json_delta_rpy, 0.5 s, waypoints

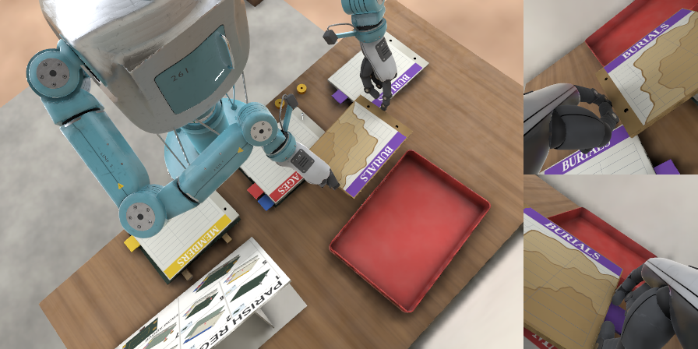R 524 38 874, 5 20 -98, 100 6 6, 13, tips 15 28 106, 17 68 107, 6 45 63. L 450 266 895, -14 -15 -98, -98 -11 15, 0, tips 33 -78 94, 29 -110 121, 5 -40 64. Base. Camera 712 -191 1711, -31 15 -94, 67 74 -10

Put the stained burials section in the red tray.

{"right": {"position": {"x": 116.2, "y": -24.6, "z": 0.1}, "rotation": {"roll": 0.5, "pitch": -0.3, "yaw": 1.2}, "grip": 0.00, "thumb": {"thumb_x": 4.7, "thumb_y": 11.2, "thumb_z": -4.0}, "index": {"index_x": 2.2, "index_y": -11.9, "index_z": -5.5}, "middle": {"middle_x": 0.0, "middle_y": 0.1, "middle_z": 0.0}}, "left": {"position": {"x": 114.0, "y": -38.9, "z": -0.9}, "rotation": {"roll": -0.7, "pitch": -0.6, "yaw": -1.7}, "thumb": {"thumb_x": 0.0, "thumb_y": 0.4, "thumb_z": 0.6}, "index": {"index_x": 11.8, "index_y": 1.9, "index_z": -0.4}, "middle": {"middle_x": -0.1, "middle_y": -0.1, "middle_z": 0.3}}, "base": {"forward": -0.1, "left": -0.1, "turn_left": 0.0}}
